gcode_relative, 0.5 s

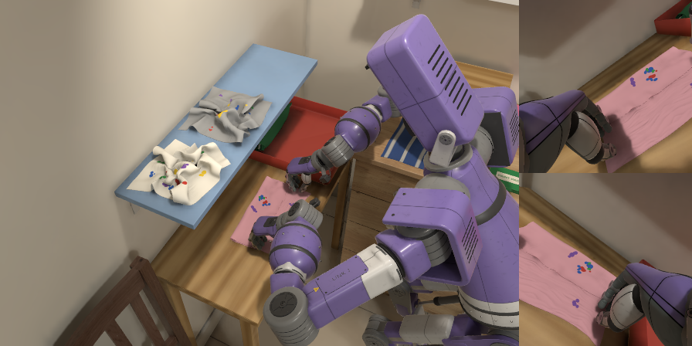R 491 -39 32, 2 1 -100, 100 9 2, 6, tips 15 36 124, 21 57 126, 4 57 125, -13 57 122. L 465 178 30, 2 0 -100, -100 -9 -2, 20, tips 15 -29 125, 21 -63 125, 4 -64 125, -12 -64 122. Base. Camera 37 833 1168, 38 -56 -73, -85 -53 -4

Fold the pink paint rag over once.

T1 G91 G1 X61.8 Y5.5 Z5.5 A-0.1 B0.9 C-0.6 S21.0
T1 M100 (thumb) -0.2 -5.3 0.1
T1 M100 (index) -0.1 5.2 -0.1
T1 M100 (middle) 0.0 5.8 -0.1
T1 M100 (ring) 0.0 5.6 0.0
T2 G91 G1 X63.6 Y3.3 Z5.4 A-0.5 B0.6 C-0.5 S25.8
T2 M100 (thumb) 0.1 2.6 -0.2
T2 M100 (index) 0.0 -2.4 0.2
T2 M100 (middle) -0.2 -2.6 0.1
T2 M100 (ring) 0.0 -2.1 0.0
